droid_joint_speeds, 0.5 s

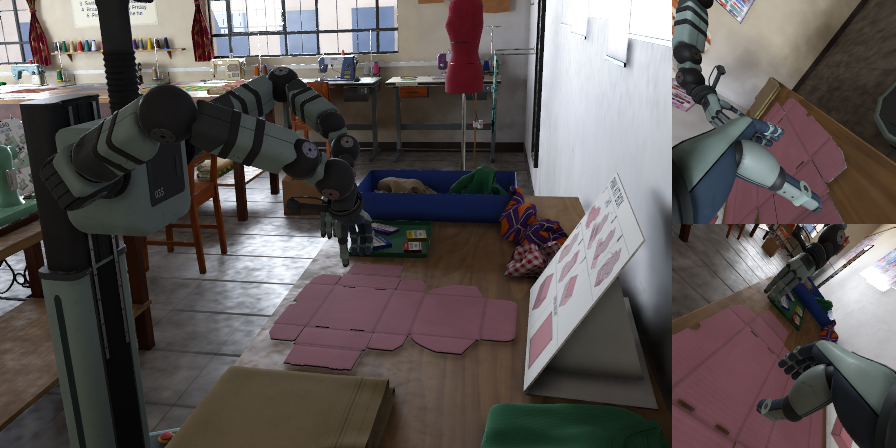R joints 121 21 40 83 9 -40 -86, 546 -57 137, 1 1 -100, 9 100 1, 48, tips 13 9 104, 17 70 106, 3 70 105, -10 70 102. L joints 127 53 39 111 21 -35 -108, 439 165 114, 1 -13 -99, -4 99 -13, 81, tips 13 11 103, 18 -89 104, 3 -89 105, -11 -90 102. Torso joints 663. Base. Camera 869 -1232 577, -27 92 -29, 96 28 -4

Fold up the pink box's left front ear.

[0.00, 0.00, 0.00, -0.01, 0.00, -0.01, 0.00, 0.40, 0.000, 0.000, 0.000, 0.000, 0.000, 0.000, 0.000, 0.000, 0.000, 0.000, 0.000, 0.000, 0.00, 0.00, 0.01, 0.00, 0.01, 0.00, 0.00, 0.00, 0.000, 0.000, 0.000, 0.000, 0.000, 0.000, 0.000, 0.000, 0.000, 0.000, 0.000, 0.000, -0.011, 0.000, 0.000, 0.000]
